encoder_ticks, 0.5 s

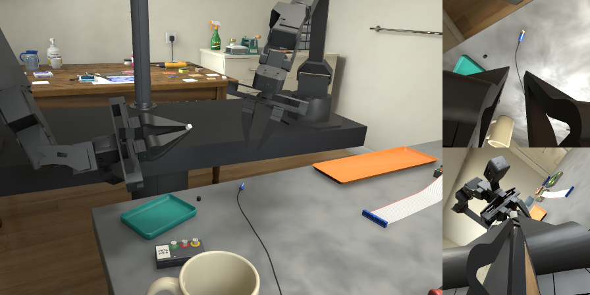R joints 33 34 111 126 76 69, 399 -55 156, 7 99 13, 76 3 -65, 7. L joints 47 20 93 9 52 7, 372 96 108, 8 -27 -96, 59 79 -18, 19. Camera 900 -210 337, -85 38 -37, 40 92 4
2427,2435,3312,3478,2915,2835,7,2584,2278,3105,2153,2645,2124,19

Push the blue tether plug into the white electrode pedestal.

2462,2457,3357,3606,2960,2947,0,2613,2338,3053,2093,2723,2165,19
